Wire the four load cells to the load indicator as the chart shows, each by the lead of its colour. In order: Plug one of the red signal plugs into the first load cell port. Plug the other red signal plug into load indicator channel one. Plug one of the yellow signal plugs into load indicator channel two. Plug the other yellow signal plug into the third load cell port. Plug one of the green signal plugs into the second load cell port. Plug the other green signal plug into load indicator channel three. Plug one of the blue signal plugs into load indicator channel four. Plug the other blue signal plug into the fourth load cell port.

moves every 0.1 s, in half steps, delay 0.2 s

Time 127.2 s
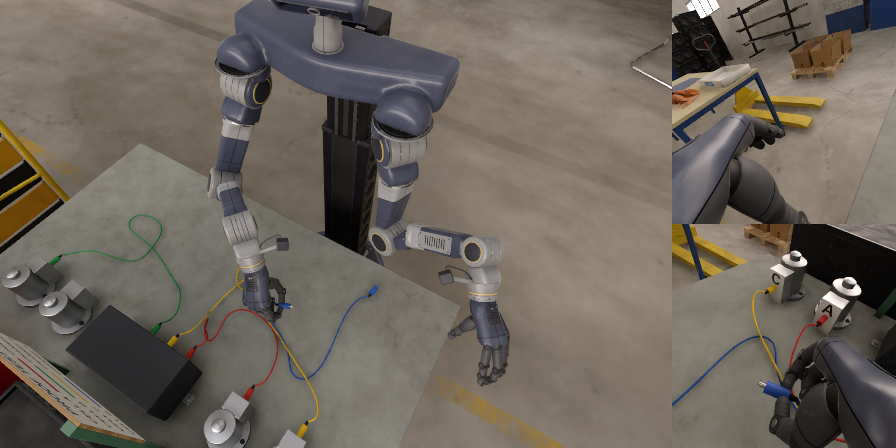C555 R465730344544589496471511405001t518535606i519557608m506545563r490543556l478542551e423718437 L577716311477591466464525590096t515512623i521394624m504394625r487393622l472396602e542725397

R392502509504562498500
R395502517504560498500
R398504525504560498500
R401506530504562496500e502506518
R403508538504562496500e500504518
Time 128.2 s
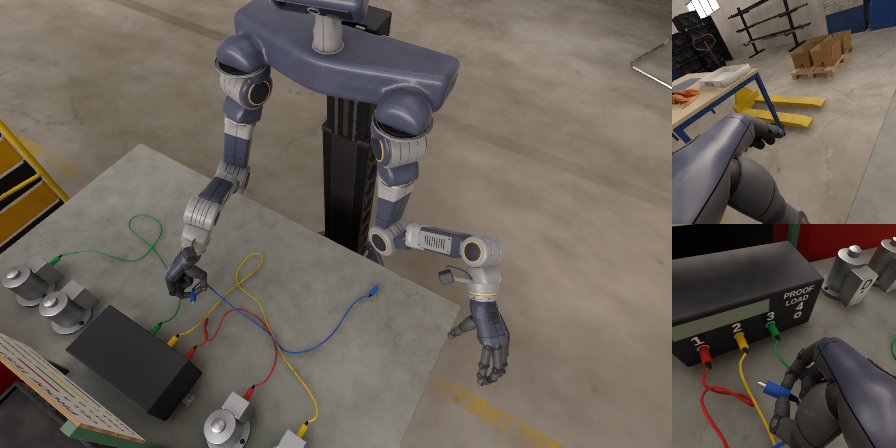C555 R409733356524588459403521489001t518535606i519557608m506545563r490543556l478542551e427723448 L577716311477591466464525590096t515512623i521394624m504394625r487393622l472396602e542725397

R421526512500558496500
R431532489500552496500t503516491i503485490
R449534473500540498500t503514493i503486492
R466530467500528498500t502512494i502488493
R481518474500516500500t503514493i503486492
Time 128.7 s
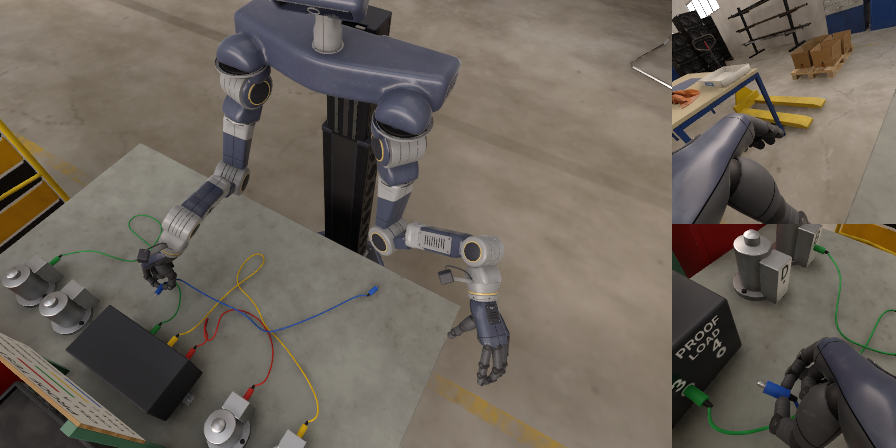C555 R387740358503587452412525540001t518535606i519557608m506545563r490543556l478542551e424720442 L577716311477591466464525590096t515512623i521394624m504394625r487393622l472396602e542725397

R493506489498506500500t502516491i503485490
R500500500498502500500t503515492
Rt502511495i502489494m500501499l500501499
Rt502507497i501492496
Ri500492495
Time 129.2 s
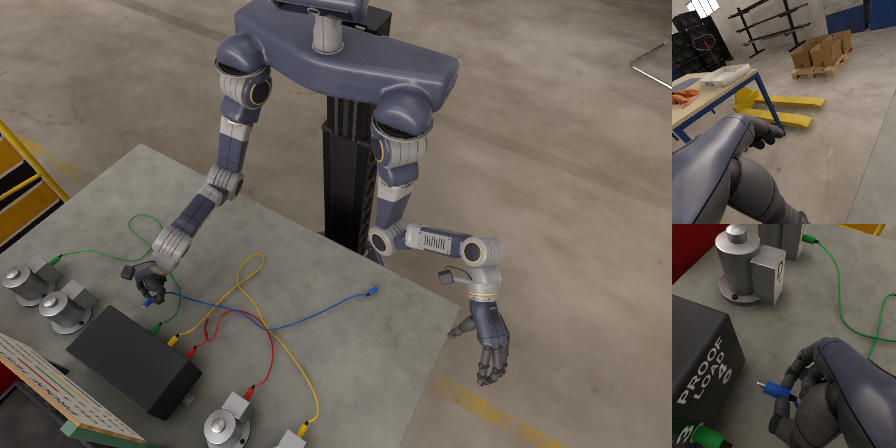C555 R383743354498587451417526549001t518534606i519557608m506545563r490543556l478542551e422718438 L577716311477591466464525590096t515512623i521394624m504394625r487393622l472396602e542725397

Ri499491494l501500500
Rt501508496i501492495m500500501
R498500502502500500500
R498502496508500495500
R495506488513500493500e477480470
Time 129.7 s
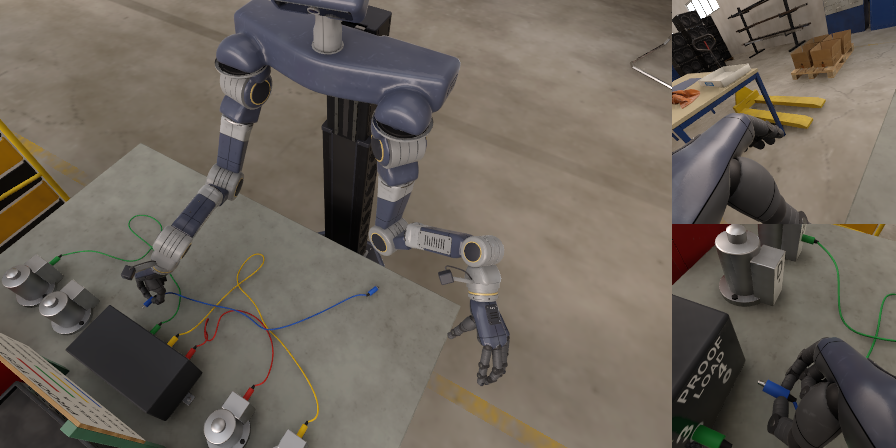C555 R383743354498587451417526549002t519534606i518557608m506546562r490543556l478542550e422718438 L577716311477591466464525590096t515512623i521394624m504394625r487393622l472396602e542725397

R492508485515500490500
R492508485515500490500
R492502481
R488500481
R488498483
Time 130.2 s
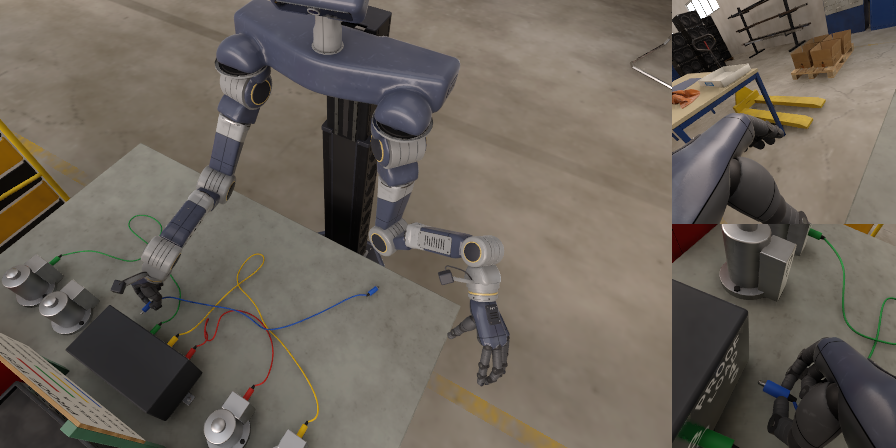C555 R382745351504592461418526552002t519534606i518557608m506546563r490543556l478542550e418713430 L577716311477591466464525590096t515512623i521394624m504394625r487393622l472396602e542725397

R488498485500498500500
R491498489
R495498492500500500500
R497498494
R498498496
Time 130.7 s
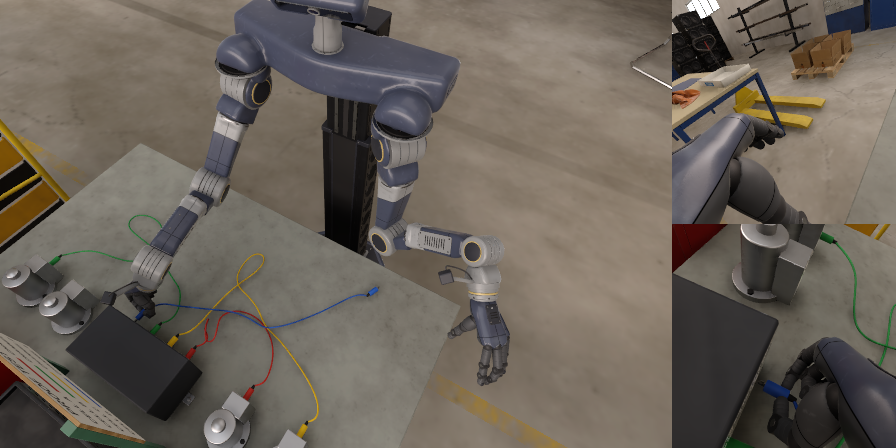C555 R379746346505592462418526552002t519534606i518557608m506546563r490543556l478542550e416710426 L577716311477591466464525590096t515512623i521394624m504394625r487393622l472396602e542725397

Rt501509496i502490494l500499501
Rt501511495i502488493
Rt501513493i503486491
Rt502515492i503485490
Rt502517491i503483488
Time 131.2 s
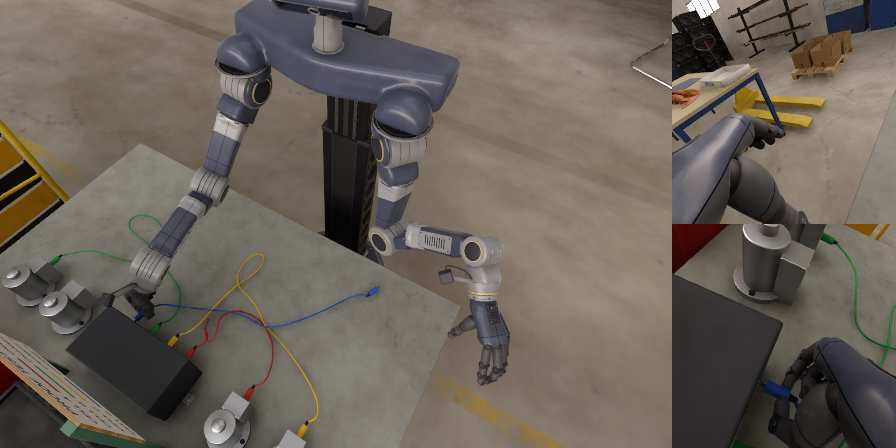C555 R379746345505593463419526552002t518534606i519557608m506546563r490543556l478541551e416709425 L577716311477591466464525590096t515512623i521394624m504394625r487393622l472396602e542725397

Ri504482488
Rt503517491
hold
R502498504
R505500512
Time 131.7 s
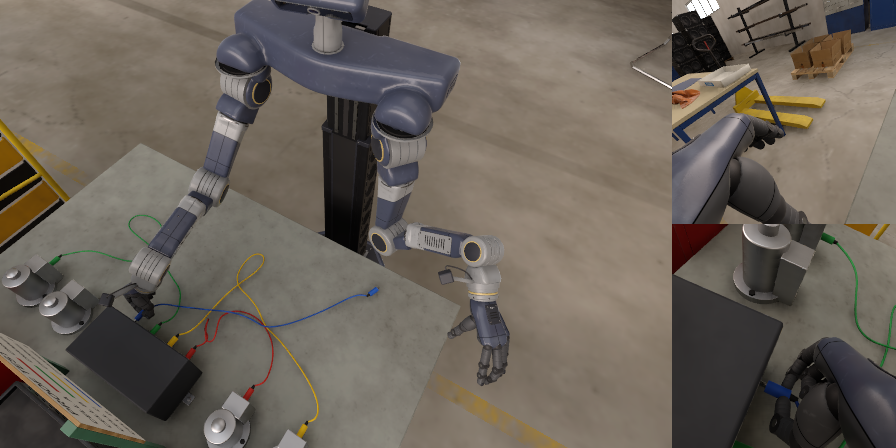C555 R378746345505593463419526552001t518535605i518557608m506546563r490543556l478541551e416709425 L577716311477591466464525590096t515512623i521394624m504394625r487393622l472396602e542725397

R508500517t502515492i503484490
R508500517t501511495i502488493m500500499l500501499
R505498512t501507497i502492495r500500499
Ri499491495
Ri496491494l501500500
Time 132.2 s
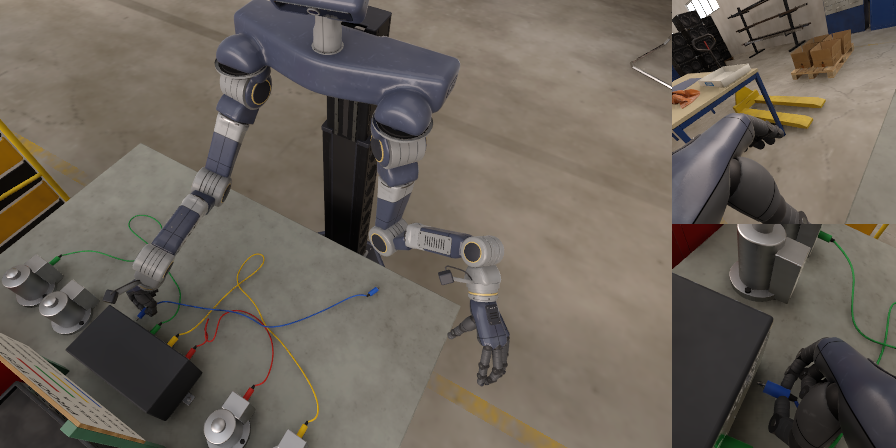C555 R380746348505592462418526552002t518534606i521557608m506546563r490543556l478542551e417711427 L577716311477591466464525590096t515512623i521394624m504394625r487393622l472396602e542725397

Ri499491495
hold
hold
R500498502498506500500
R500496502498512500500
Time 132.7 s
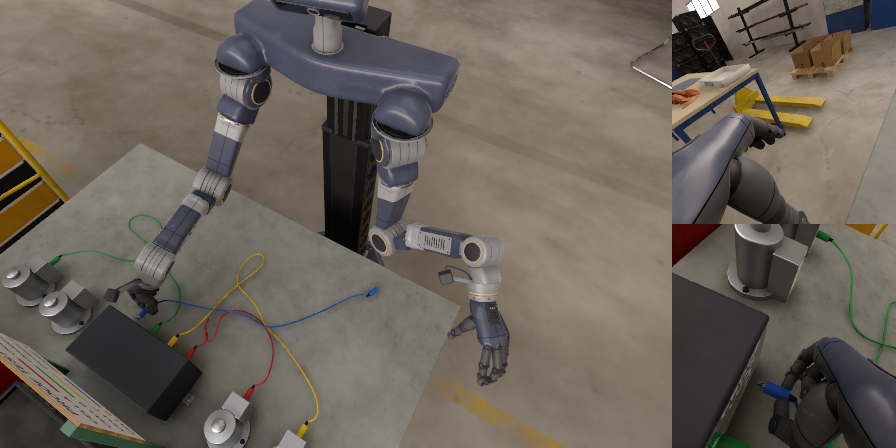C555 R380746348505592462418526552002t518534606i518557608m506546562r490543555l478542550e417711428 L577716311477591466464525590096t515512623i521394624m504394625r487393622l472396602e542725397

R495498494
R493498487
R493498487
R493498493
R496498496
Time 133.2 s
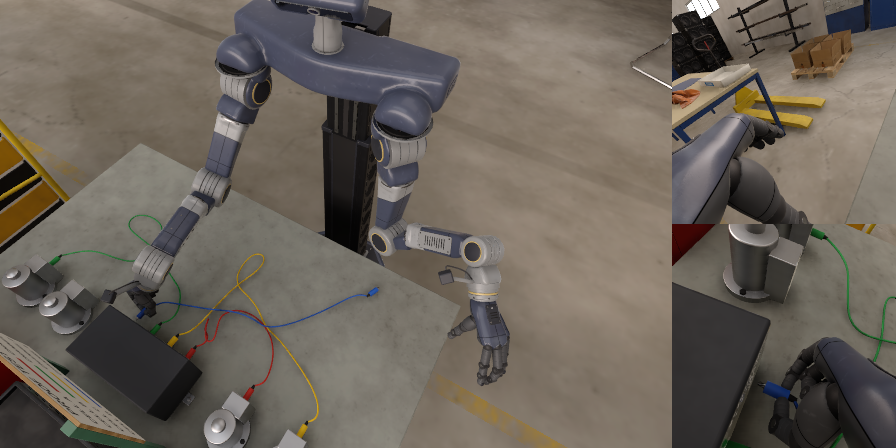C555 R379745346503592461421526556002t518534606i518557608m506546562r490543555l478542550e417709425 L577716311477591466464525590096t515512623i521394624m504394625r487393622l472396602e542725397

R496496496t502509496m500499501r500500501l500500501
Rt502511495i502489494
Rt503513493i503487492
Rt503514493i503486491
Rt503516491i504484489
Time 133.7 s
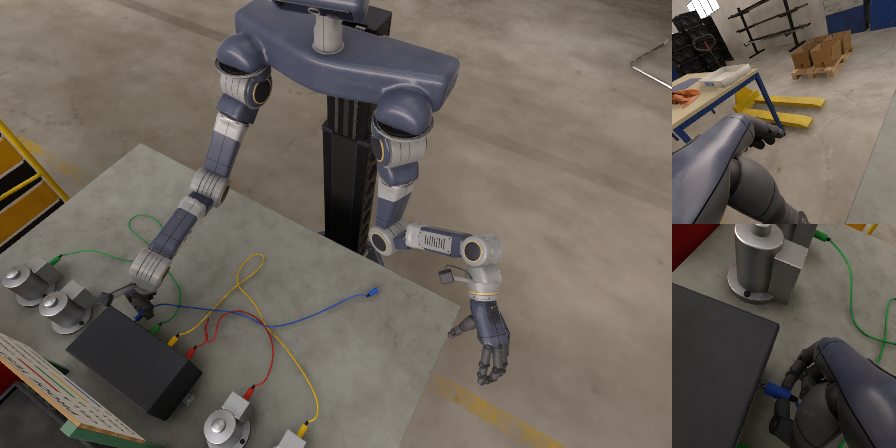C555 R378745345503592462421526556002t517534606i518557608m507545563r490543556l478542551e416709424 L577716311477591466464525590096t515512623i521394624m504394625r487393622l472396602e542725397

R498498498t503518490i504483488
R500498502
R503498508
R506500516
R510500521t502513493i503486491r500500499
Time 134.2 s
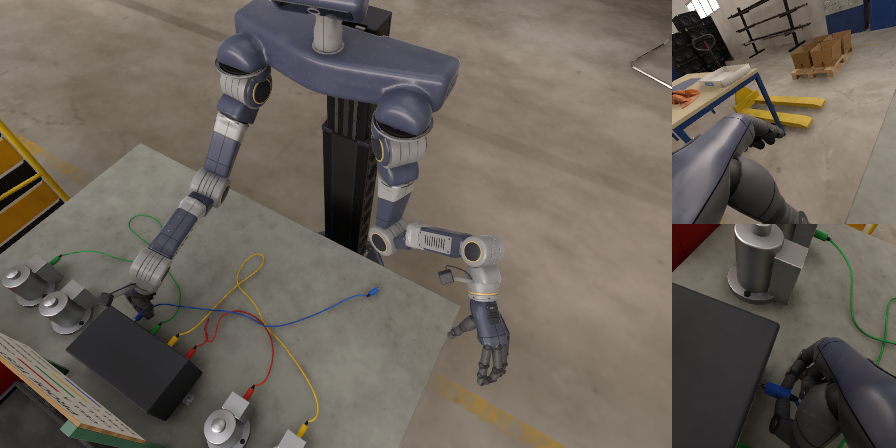C555 R379745345503592461421526556001t518535606i519557608m507545563r490543556l478542551e417709425 L577716311477591466464525590096t515512623i521394624m504394625r487393622l472396602e542725397

R515496529t502509496i502490494m500501499l501500499
R517492530t502507497i502492495
R515494531l501500500
R513494525
R508496515
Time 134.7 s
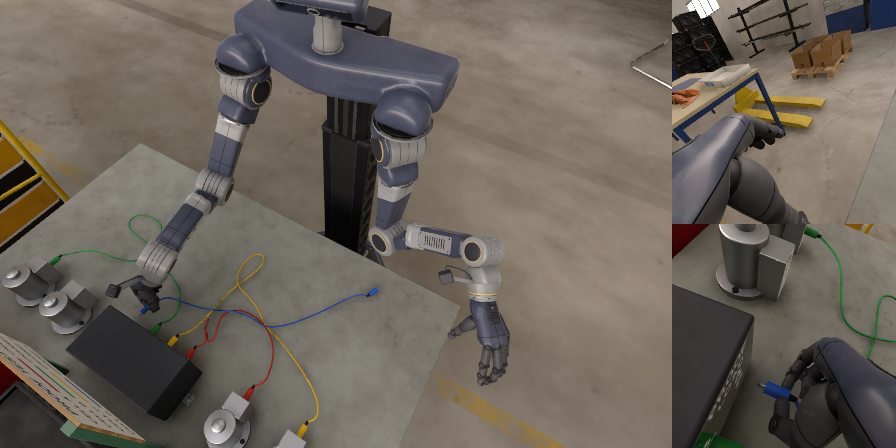C555 R382745351503592461421526556002t518534606i519557608m506545562r490543555l478542550e418713429 L577716311477591466464525590096t515512623i521394624m504394625r487393622l472396602e542725397

hold
hold
hold
hold
R493502491498494502500
R488506479498488502500e487490495
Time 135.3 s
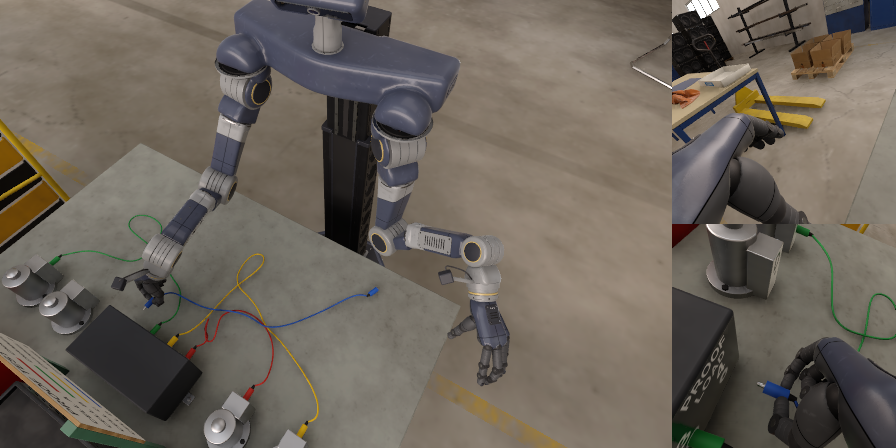C555 R383744354503592461421526556002t519534606i520557608m506546562r490543555l478542550e420714431 L577716311477591466464525590096t515512623i521394624m504394625r487393622l472396602e542725397

R485506475498490500500
R484502478
R488498481
R490498485
R493498489
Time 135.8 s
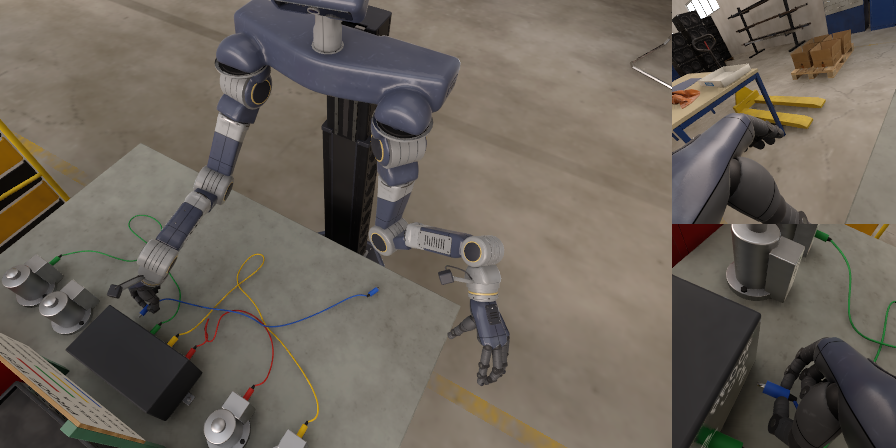C555 R380745349505592461418526551002t519534606i520557608m506546562r490543555l478542550e417712429 L577716311477591466464525590096t515512623i521394624m504394625r487393622l472396602e542725397

R495498492
R496498496
R496498498t501509496i501491495m500499501
R498498498
Rt502510495i501489493
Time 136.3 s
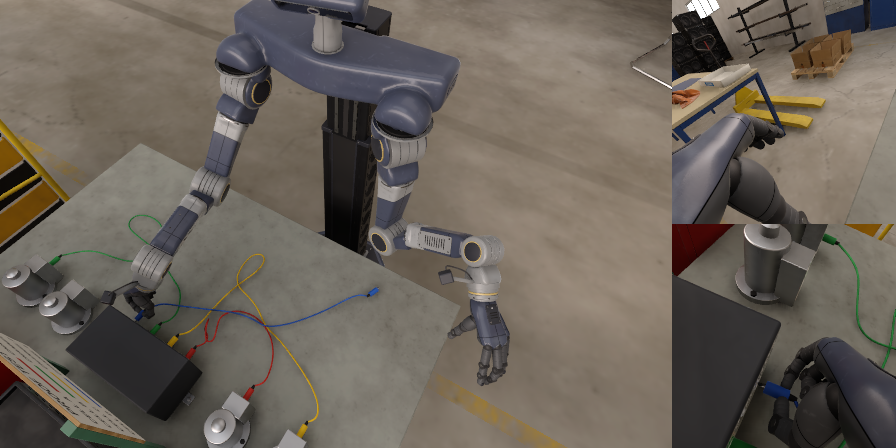C555 R379745345505592461418526551002t518534606i520557608m506546562r490543555l478542550e416710426 L577716311477591466464525590096t515512623i521394624m504394625r487393622l472396602e542725397

Rt503512494i502487492
Rt503514492i503486491
Rt503517491i504484490
R496500496t503518490i504483489
R493500493
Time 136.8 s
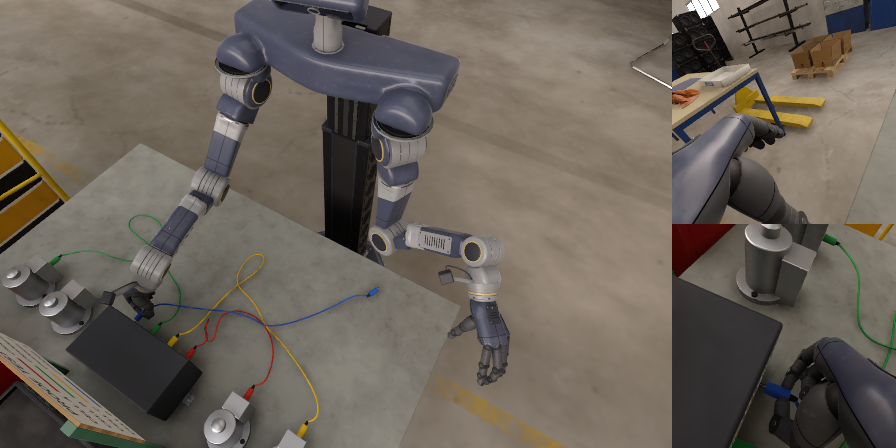C555 R378745345505592461418526551001t518534606i519557607m507545563r490543555l478542550e416709426 L577716311477591466464525590096t515512623i521394624m504394625r487393622l472396602e542725397

R493498489
R492498485
R490496483
R490496481
hold
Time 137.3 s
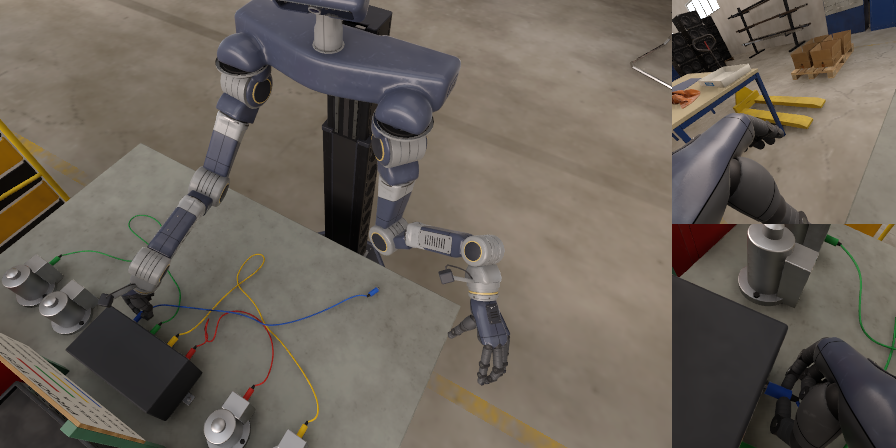C555 R378745344505592461418526551001t516535605i519557608m507545563r490543555l478542550e416708424 L577716311477591466464525590096t515512623i521394624m504394625r487393622l472396602e542725397

R495496490
R498498498
R501498506
R503500508
R503500508t503517490
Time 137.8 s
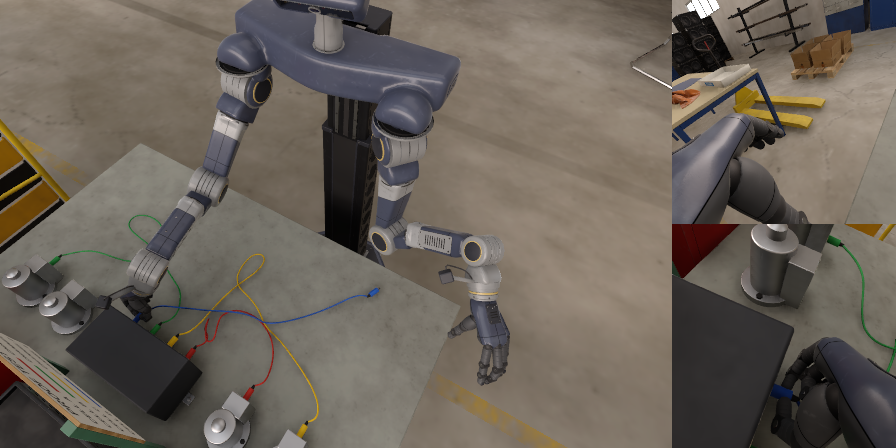C555 R377745343505592460418526551001t517535606i519557608m507545563r490543555l478542550e416708424 L577716311477591466464525590096t515512623i521394624m504394625r487393622l472396602e542725397

R503500508
Rt501514493i503486492
Rt501514492
Rt501516491i503485490
Rt501513493i503487492
Rt500505498i501495498
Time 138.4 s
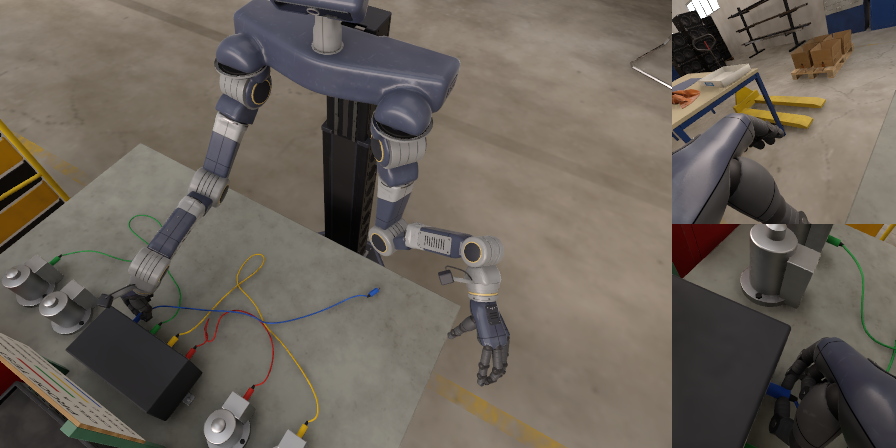C555 R377745343505592460418526550001t518534606i519557608m507545563r490543555l478542550e416709425 L577716311477591466464525590096t515512623i521394624m504394625r487393622l472396602e542725397

R500500504t500499500i500501500
Rt500498500i500502500
R500498504t500496501i499503500
R499488508t500495501i499504500 L498500500
R499474514t500492501i499509499m500499505r500498504l500498504
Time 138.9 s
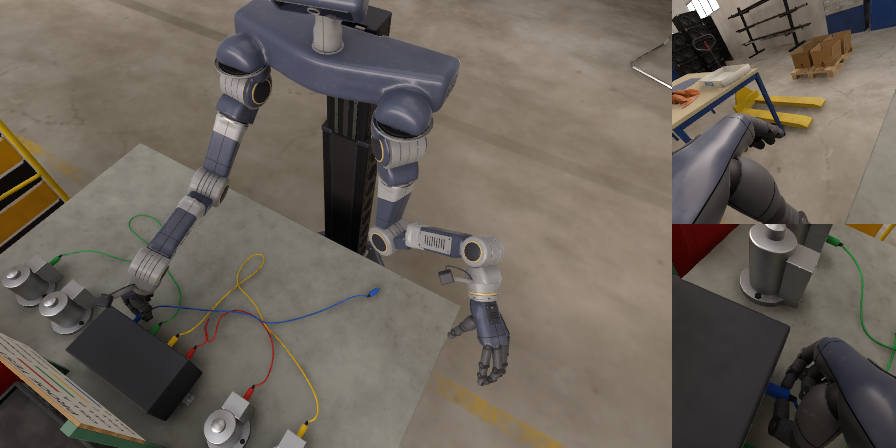C555 R378745344505592461418526551004t518532606i519559608m507545563r490543555l478542550e416709425 L577716311477591466464525590096t515512623i521394624m504394625r487393622l472396602e542725397

R505460532t499496499i499507499m500498507r500499503l501497504 L500498502
R517450547500498500500t500499499m500498508r500498507l500499504
R546452558500486502500m500500506r500499503l500500502
R576464558500474504500t500501500m500501504r500500502l500500502e519536550
R599478544500458504500m500501503r500500502e523534552
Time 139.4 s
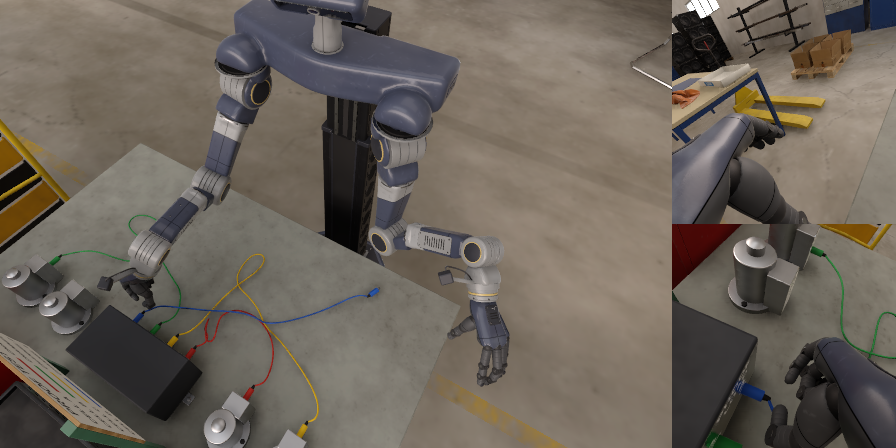C555 R380736351505592460417526549014t517526606i517567607m507542570r490541561l478540555e416711428 L577716311477591466464525590096t515512623i521394624m504394625r487393622l472396602e542725397

R609488523500446504500l500500502
R612494511499440506500r500500502
R609496505499440506500r500500502l501500502
R605496503498440504500r500500502
R605496501496440504500
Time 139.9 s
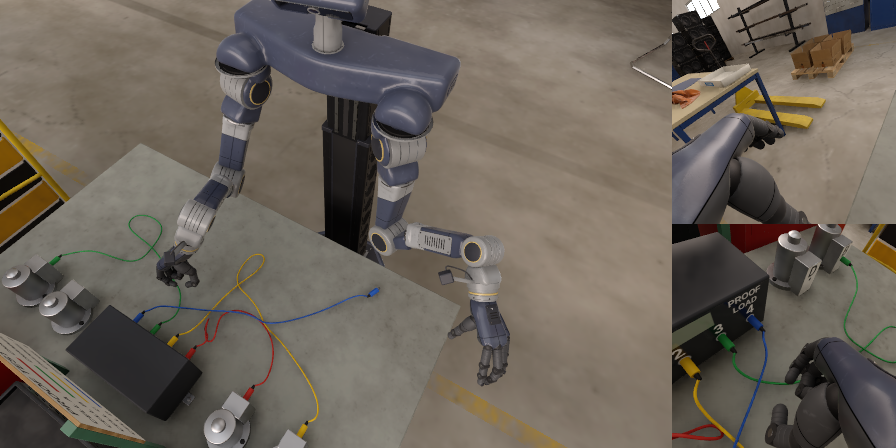C555 R411732359518592466402520502014t517527607i517567607m507543574r490541564l478540557e425721443 L577716311477591466464525590096t515512623i521394624m504394625r487393622l472396602e542725397

R605496503496442504500r500499501l500500501
R605496503496442502500
R605496501494440503500l500499501e507506513
R604496499494440503500e503504510
R603498501494442501500e504502504
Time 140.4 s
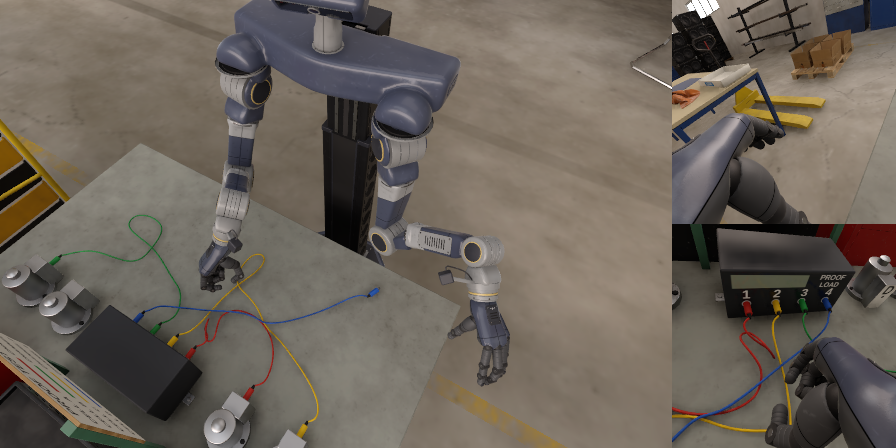C555 R438731359530592476413516454014t517527607i517567607m507543574r490540566l478540559e430723447 L577716311477591466464525590096t515512623i521394624m504394625r487393622l472396602e542725397

R605496501494442501500e502500498
R605496501494442501500e497496488
R604496499494442499500e492494481
R602496499494442497500e491492473
R603496501494440497500e488488463
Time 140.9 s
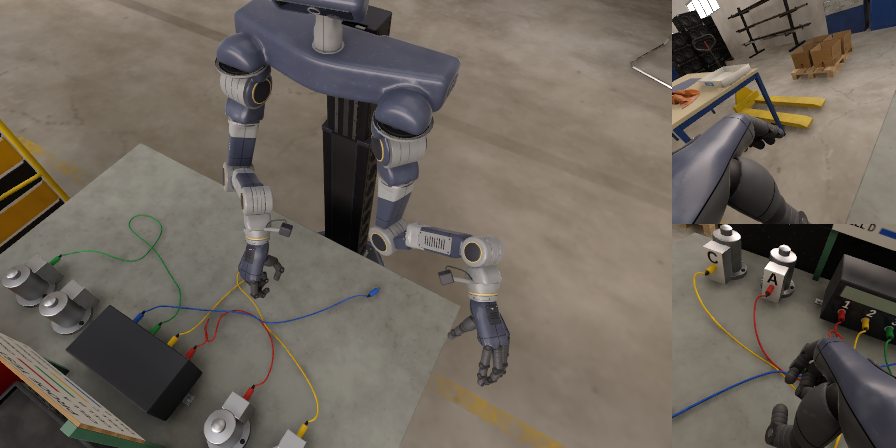C555 R467730359538592490451511414014t517527606i517567607m507543574r490540566l478539559e430723447 L577716311477591466464525590096t515512623i521394624m504394625r487393622l472396602e542725397

R603500501494440497500
R600502500494442497500
R598506498494442497500
R596512498493442495500
R593520501495442494500
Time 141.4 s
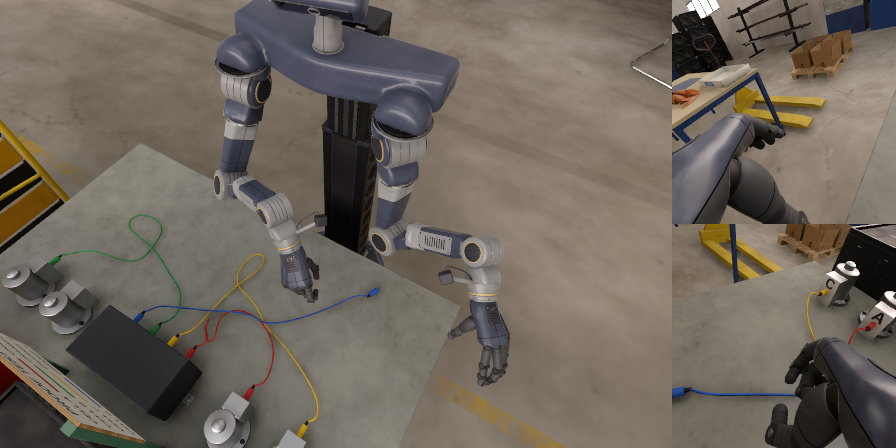C555 R495730360540591508505506400014t517527606i517567607m507543574r490540566l478539559e428719436 L577716311477591466464525590096t515512623i521394624m504394625r487393622l472396602e542725397

R586526499495444494500
R574530498497448494500
R560534500497454494500
R544530499497466494500
R530524499498476496500
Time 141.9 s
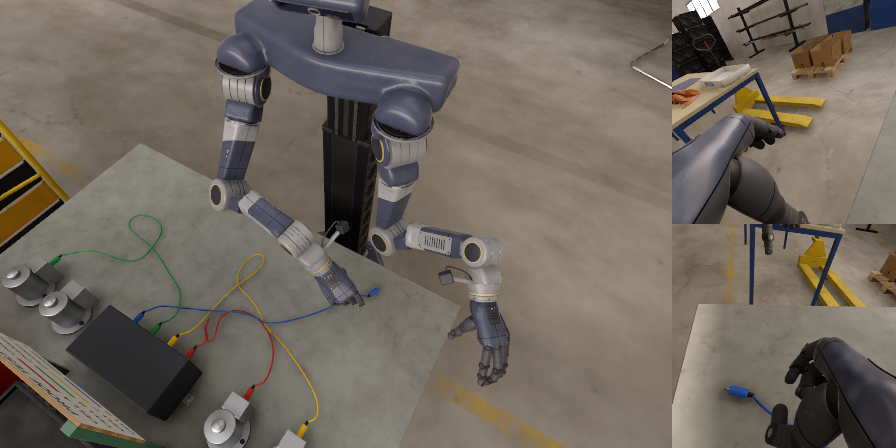C555 R518737360534591525555503416014t517527606i517567607m507543574r490540566l478539559e430712421 L577716311477591466464525590096t515512623i521394624m504394625r487393622l472396602e542725397

R514514501500488496500
R504504502500496498500
hold
hold
R522528522e505506508
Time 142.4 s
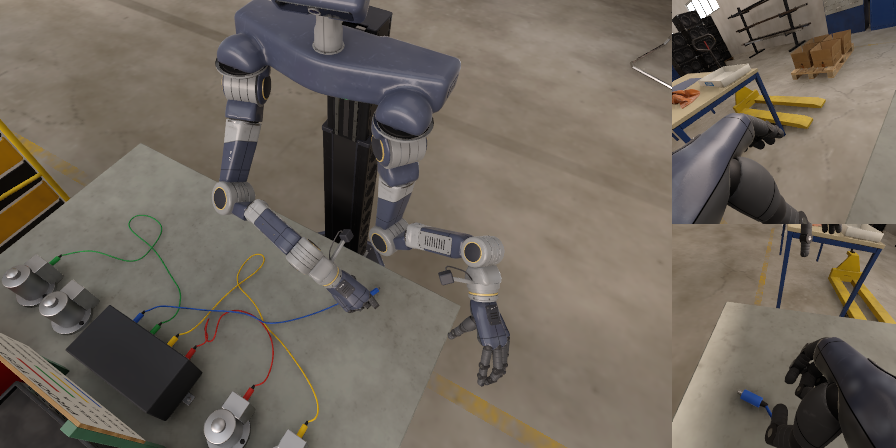C555 R524742359532590529567500426014t517527606i517567607m507543574r490540566l478539559e434709416 L577716311477591466464525590096t515512623i521394624m504394625r487393622l472396602e542725397

R540556538
R531558531
R511544513
R500530504
R498518502
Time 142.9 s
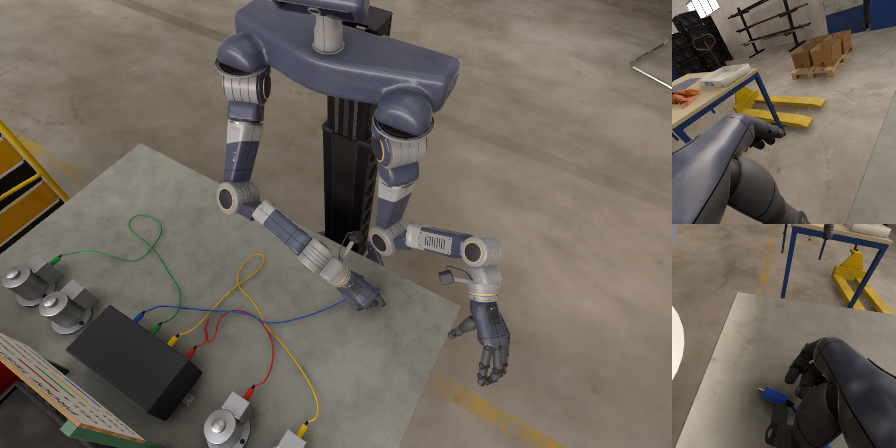C555 R530752364532590529567500426014t517527606i517567607m507543574r490540566l478539559e436712419 L577716311477591466464525590096t515512623i521394624m504394625r487393622l472396602e542725397

hold
hold
hold
Rt500505500i501495500
hold
hold
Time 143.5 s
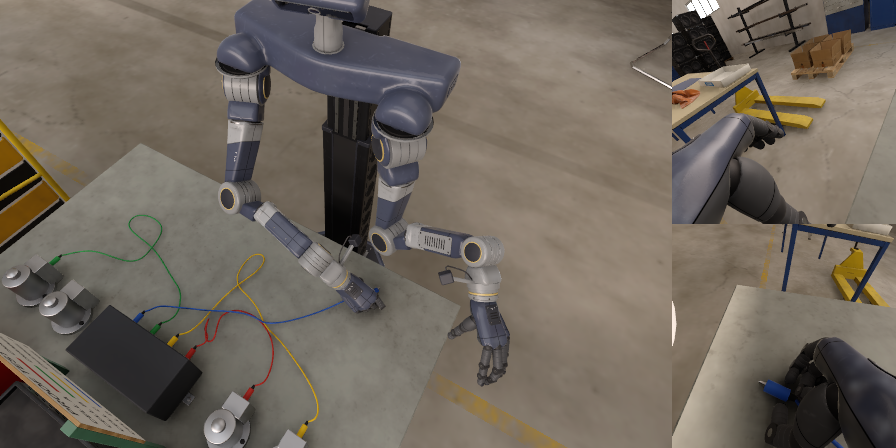C555 R530755364532590529567500426014t518527606i517567607m507543574r490540566l478539559e437713420 L577716311477591466464525590096t515512623i521394624m504394625r487393622l472396602e542725397

Ri500495500
hold
Rt499502500i500496500
Rt500503500i501495500
Rt500501500i500500501
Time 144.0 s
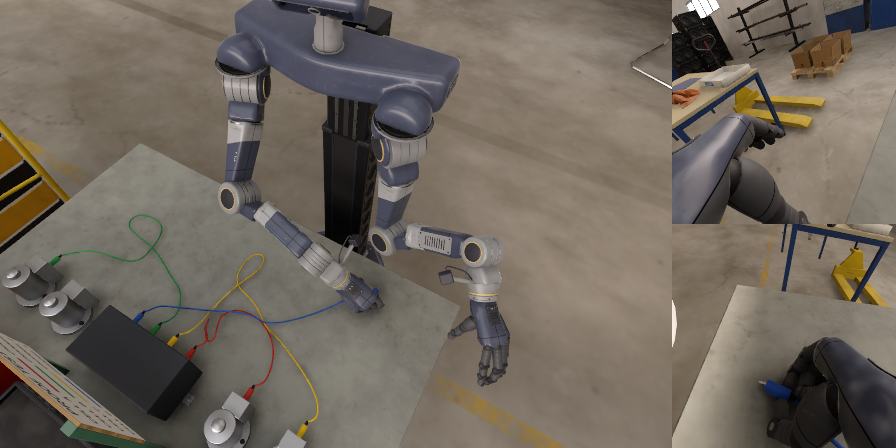C555 R530755364532590529567500426004t518532606i518559608m507543574r490540566l478539559e437713420 L577716311477591466464525590096t515512623i521394624m504394625r487393622l472396602e542725397

Rt500505497i501494497m500500499r500501499l501500499
Rt501512493i502488492m500500497r500500497l501500497
Rt502515492i503486491
Rt501509496i502491495m500500497r500500497l501500497
R498494502t501507498i502492497m500500497r500500497l501501497
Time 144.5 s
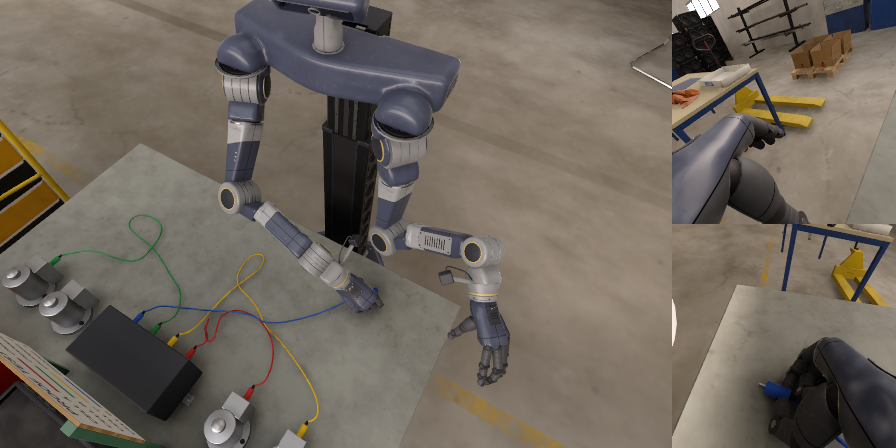C555 R530755364532590529567500426001t518534605i519557607m507543572r490540564l479539558e437713420 L577716311477591466464525590096t515512623i521394624m504394625r487393622l472396602e542725397

R498488502m500500497
R494472499500502500500i501492496m500500497r500500497l500500498
R483454494500506500500t501508496m500500497r500500497l500500498
R458442484500516500500
R424442470502530502500m500500497r500501498l500501498
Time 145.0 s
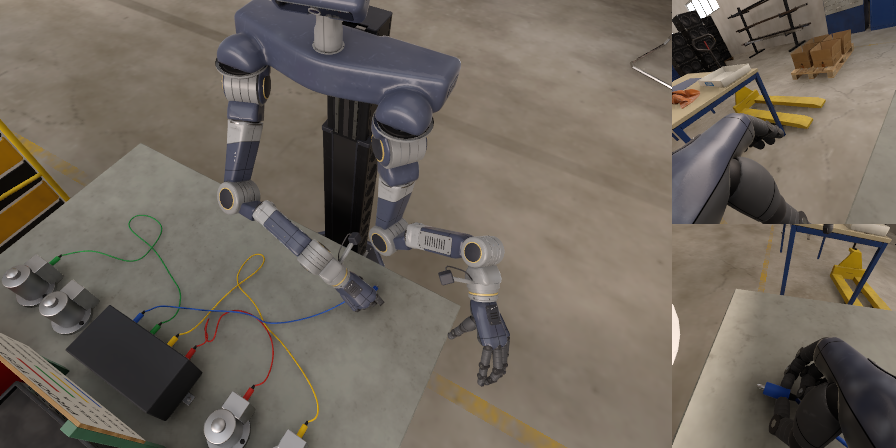C555 R529750364533590529565500424001t518534606i519557608m507544567r490540559l479539553e436712420 L577716311477591466464525590096t515512623i521394624m504394625r487393622l472396602e542725397

R399450458504540502500t501509496i501491495m500500497e458504520
R391460453504544502500t501511495i502489494l500501499
R388468451504546504500t502513494i503488493m500501498r499501499l500501499
R387472453504546504500t502514492i503486491
R385476456504546502500t503516491i504485490m500501499r500501499
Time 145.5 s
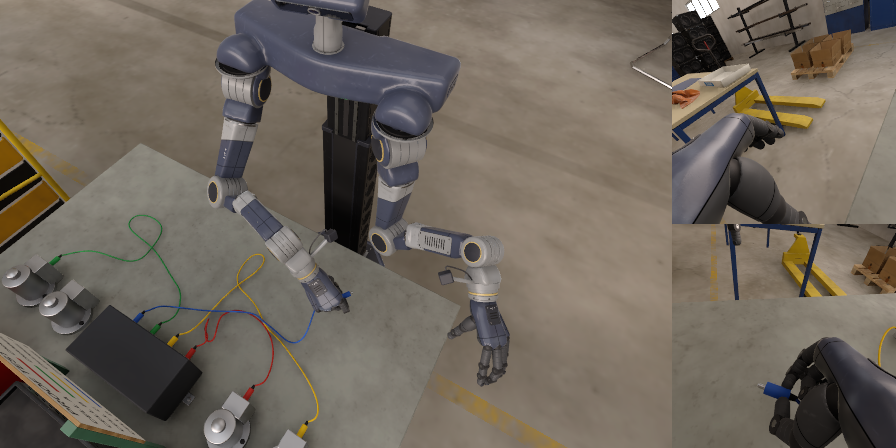C555 R506738353540590519538503408001t517534606i518557608m507544564r490541557l479541552e427714425 L577716311477591466464525590096t515512623i521394624m504394625r487393622l472396602e542725397

R383480462504546502500t503518490i504483489r500502499l500501500
R380482468504546502500t503519489i504482488
R379484474504548500500
R378486482504548500500t502517491i503484490e480502524
R377490493504548500500t503519489i504482488
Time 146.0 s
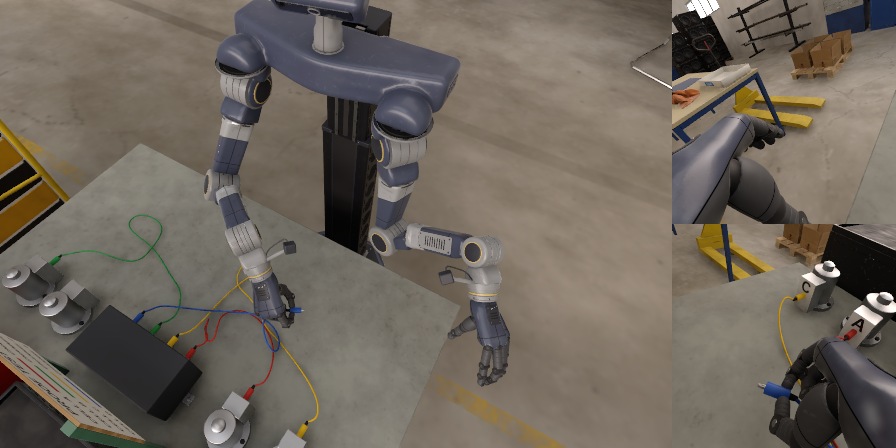C555 R471732341545589502490507401001t517535606i519557608m507545562r490543556l478542551e421716433 L577716311477591466464525590096t515512623i521394624m504394625r487393622l472396602e542725397

R375490499504548500500t502517491i503483490
R376494507506548499500t503518490i503483489
R377496515506546499500t503519489i504482488
R377498521504546498500
R378498527502548498500e493506527
